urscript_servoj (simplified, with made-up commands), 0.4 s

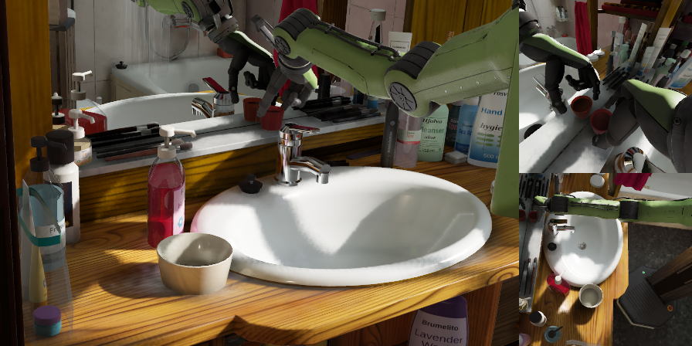R joints 45 43 45 -69 91, 580 -666 982, 45 -5 -89, -28 -96 -8, 41, tips 15 9 124, 15 85 126, 6 44 74, -10 40 66. Torso joints 758. Camera 103 865 1477, 29 -88 -37, -94 -33 5
servoj([0.7918, 0.7454, 0.7780, -1.2040, 1.5845])
rq_move(147)
set_thumb([0.015, 0.009, 0.124])
set_index([0.015, 0.085, 0.126])
set_middle([0.006, 0.044, 0.074])
set_ring([-0.010, 0.040, 0.066])
set_torso([0.758])

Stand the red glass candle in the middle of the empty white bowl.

servoj([0.7844, 0.7428, 0.7686, -1.1833, 1.5865])
set_thumb([0.015, 0.008, 0.125])
